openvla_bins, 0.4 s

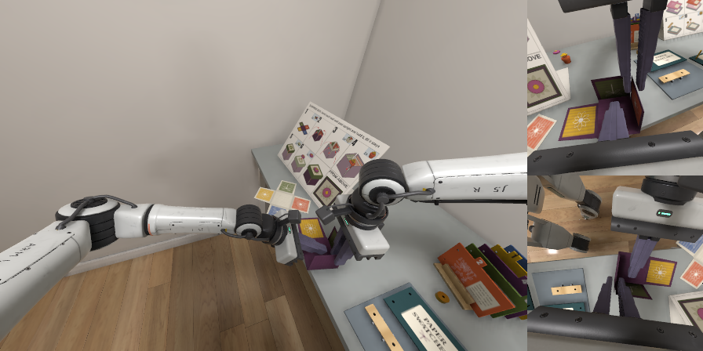R 193 209 455, 0 77 64, -6 -64 77, 14. L 169 217 518, 79 43 44, 6 65 -75, 0. Base. Camera 1314, 0 -76 -65

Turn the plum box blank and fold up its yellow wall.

128 121 122 128 128 128 36 131 130 130 128 128 128 0 128 128 128
